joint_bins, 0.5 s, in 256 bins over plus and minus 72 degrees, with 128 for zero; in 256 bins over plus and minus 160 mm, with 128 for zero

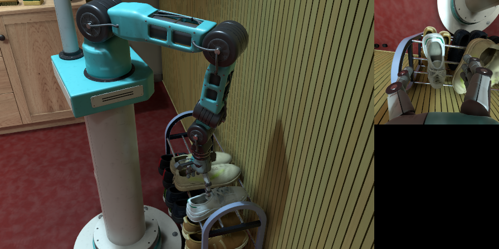R joints 53 86 113 0 -19 -143, 219 -260 544, 0 0 -100, 0 100 0, 93, tips 0 -54 122, 19 54 123, 0 54 123, -19 54 123. Camera -257 -1113 1471, 37 73 -57, 89 -45 0

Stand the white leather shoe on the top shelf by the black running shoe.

130 133 123 128 128 126 229 128 128 128 128 128 128 128 128 128 128 128 128
